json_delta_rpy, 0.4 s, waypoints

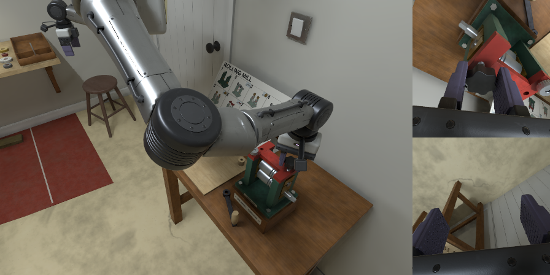R 391 -400 288, 0 0 -100, 0 -100 0, 94. L -400 405 269, 0 0 -100, 84 -54 0, 36. Base. Camera -116 827 767, -9 -73 -67, -99 11 0

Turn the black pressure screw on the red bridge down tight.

{"right": {"position": {"x": 0.4, "y": 0.0, "z": 0.3}}, "left": {"position": {"x": 0.9, "y": 0.0, "z": 0.0}, "rotation": {"roll": 0.0, "pitch": 0.0, "yaw": -11.7}, "grip": 0.54}}
